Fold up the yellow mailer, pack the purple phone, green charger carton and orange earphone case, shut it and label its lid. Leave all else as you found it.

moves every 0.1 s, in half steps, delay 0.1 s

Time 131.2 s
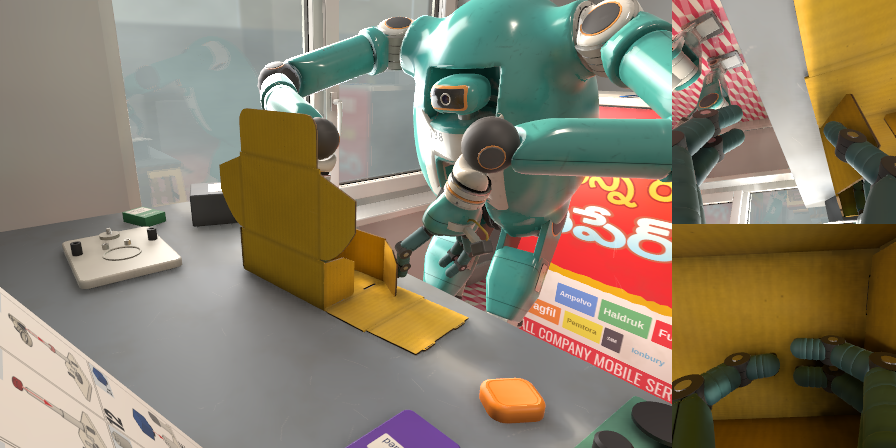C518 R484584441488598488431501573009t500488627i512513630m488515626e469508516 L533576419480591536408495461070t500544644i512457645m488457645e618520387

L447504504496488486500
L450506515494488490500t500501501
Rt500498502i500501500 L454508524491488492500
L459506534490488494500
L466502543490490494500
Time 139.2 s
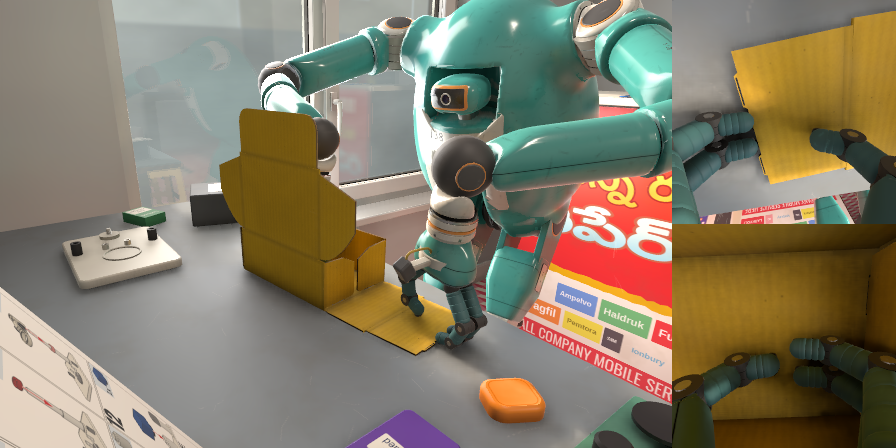C518 R484584441488598488431501573008t500488627i512512630m488514626e469508516 L532584389494599515448484584042t500529629i512469632m488471631e608514386

L493498508503502502500
L493496508502502504500i500509499
Ri500501500 L494494506500500504500i500510498
L493492505499500506500i500511497
L493492508497500510500i500511496
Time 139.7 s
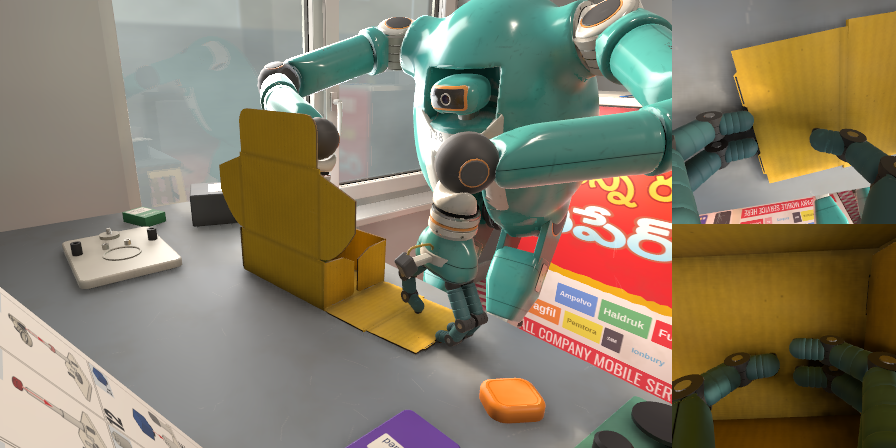C518 R484584441488598488431501573009t500488627i512513630m488514626e468508516 L532583390491599514449483584042t500529629i512469633m488471631e610514385

L492490509494498515500i500511495
L492490509492498518500i500512495
L491492511489498519500i500512495
Ri500499500 L491494511486496524500i500512495
L491496511485496530500i500512495
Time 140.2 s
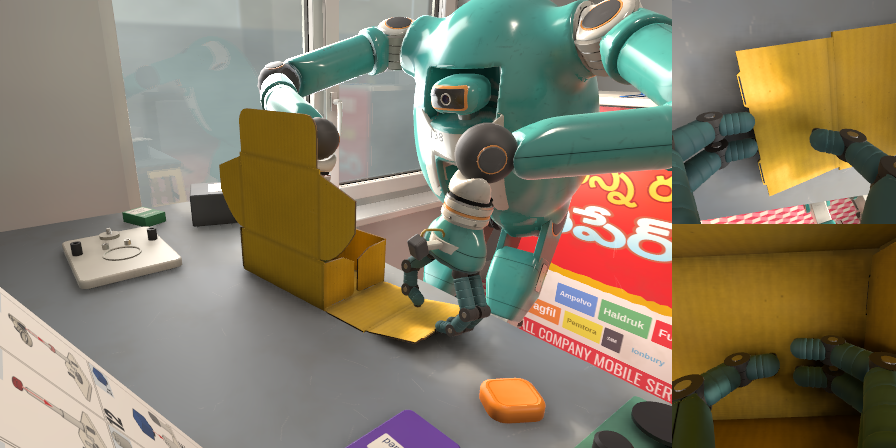C518 R484584441488598488431501573009t500488627i512513630m488514626e468508516 L531580390474597503448484584041t500529629i512470631m488471631e619513385

L490496513484496532500i500512495
L490498513485494530500
L490502513484490528500
L490504513485486526500i500511497
Ri500501500 L487502514487480522500i500511498
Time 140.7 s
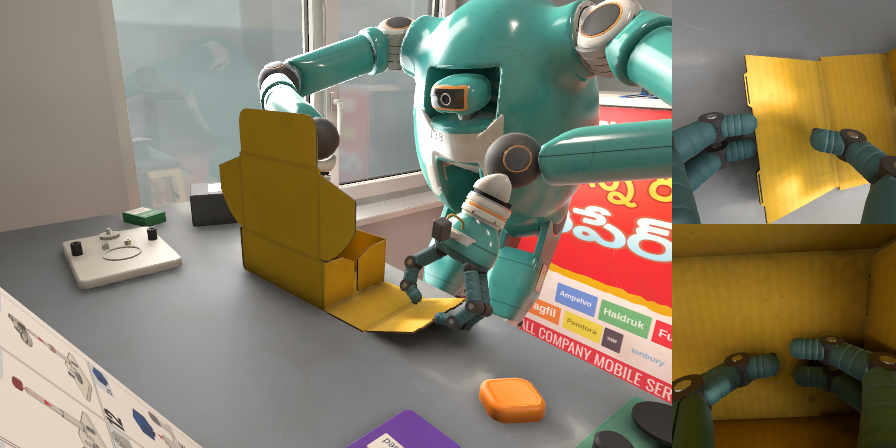C518 R484584441488598488431501573008t500488627i512512630m488514626e468508516 L530580390451586484445484582040t500529630i512472629m488471631e630517387

L486502513491474516500
L487502511497470510500
L486502508500466504500
L486504508501464503500
L485502505502464501500
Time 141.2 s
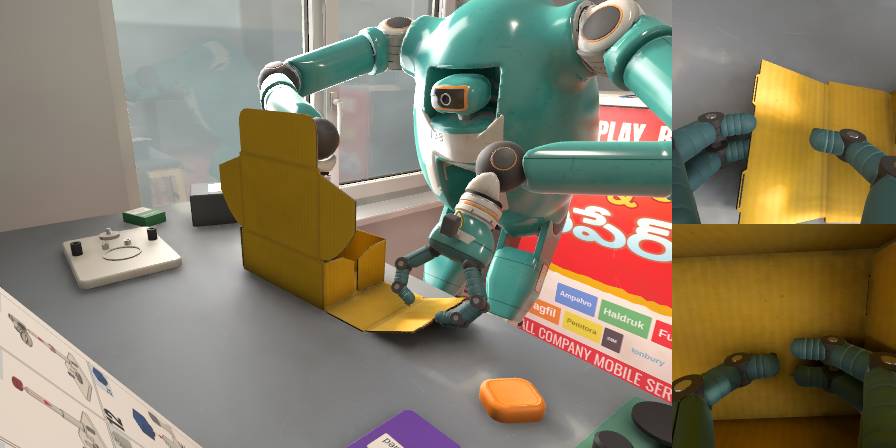C518 R484584441488598488431501573009t500488627i512513630m488514626e468508516 L528579389453580464424483563040t500529630i512471630m488471631e627527391

Ri500499500 L487502506502464501500i500512497
L485502505502464501500
L485504505502464501500
L488504505502466501500
L489502507502480501500
